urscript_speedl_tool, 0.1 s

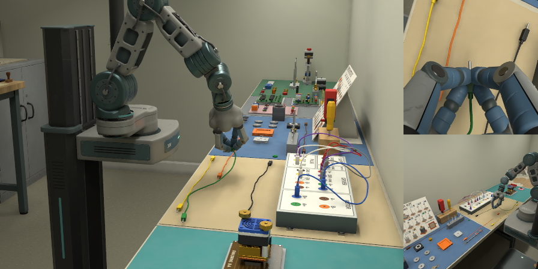R 96 427 1565, 18 88 45, 80 13 -58, 6, tips 0 -8 156, 9 0 157, 0 17 155, -18 0 155. Base. Camera 525, 0 24 97, 100 -1 0

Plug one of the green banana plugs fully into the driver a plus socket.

speedl(in_tool([-0.060, 0.110, -0.081, -0.19, -0.04, -0.67]), a=5)
rq_move(255)
set_thumb([0.000, 0.000, 0.000])
set_index([0.000, 0.000, 0.000])
set_middle([0.000, 0.000, 0.000])
set_ring([0.000, 0.000, 0.000])
set_base([0.000, 0.000, 0.00])
